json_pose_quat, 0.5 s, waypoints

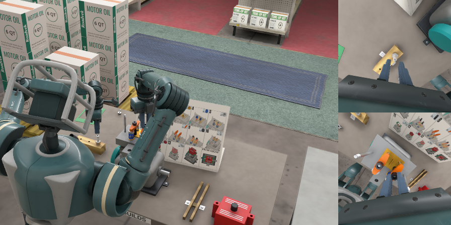R 442 -115 285, 0 0 -100, 78 -63 0, 15. L 513 159 127, 0 0 -100, -87 -50 0, 22. Base. Camera -722 -667 1165, 79 31 -54, 39 -92 5
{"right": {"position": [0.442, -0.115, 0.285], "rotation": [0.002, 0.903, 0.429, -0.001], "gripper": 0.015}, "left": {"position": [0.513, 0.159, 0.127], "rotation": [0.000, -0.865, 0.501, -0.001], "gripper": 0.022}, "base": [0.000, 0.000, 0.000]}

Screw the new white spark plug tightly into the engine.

{"right": {"position": [0.442, -0.117, 0.285], "rotation": [0.003, 0.903, 0.430, -0.001], "gripper": 0.030}}
